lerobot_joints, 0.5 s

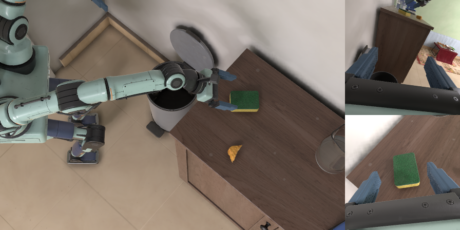R joints -16 43 -6 49 133 -28 35, 679 -149 885, 83 -6 -56, -7 -100 0, 94. L joints 54 21 2 120 76 86 25, 288 307 780, 67 -73 -7, -72 -68 14, 94. Torso joints 144. Camera 513 -704 2263, -2 34 -94, 100 -6 -4
{"right_j1.pos": -15.6, "right_j2.pos": 43.4, "right_j3.pos": -5.6, "right_j4.pos": 49.4, "right_j5.pos": 133.2, "right_j6.pos": -28.0, "right_j7.pos": 34.8, "right_grip.pos": 100, "left_j1.pos": 53.9, "left_j2.pos": 21.2, "left_j3.pos": 2.5, "left_j4.pos": 119.5, "left_j5.pos": 76.3, "left_j6.pos": 86.1, "left_j7.pos": 24.9, "left_grip.pos": 100, "t1.pos": 144.3}

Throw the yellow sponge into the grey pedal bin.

{"right_j1.pos": -10.1, "right_j2.pos": 53.4, "right_j3.pos": -1.1, "right_j4.pos": 39.5, "right_j5.pos": 134.6, "right_j6.pos": -26.5, "right_j7.pos": 29.6, "right_grip.pos": 100, "left_j1.pos": 53.9, "left_j2.pos": 21.2, "left_j3.pos": 2.4, "left_j4.pos": 119.5, "left_j5.pos": 76.3, "left_j6.pos": 86.1, "left_j7.pos": 24.9, "left_grip.pos": 100, "t1.pos": 144.3}
